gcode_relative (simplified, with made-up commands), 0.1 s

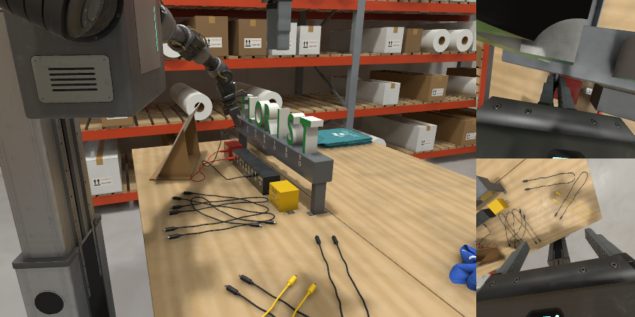R 377 -79 535, 0 0 -100, 0 -100 0, 110. L 349 889 164, 26 33 -91, 26 -93 -26, 10. Base. Camera 270 -728 530, 5 95 -32, 100 -5 -1

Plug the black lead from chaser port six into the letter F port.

T1 G91 G1 X0.0 Y0.4 Z0.2
T2 G91 G1 X-1.2 Y0.3 Z-0.1 A0.0 B0.0 C0.0 S22.4
M100 (base) 0.2 0.0 -0.1
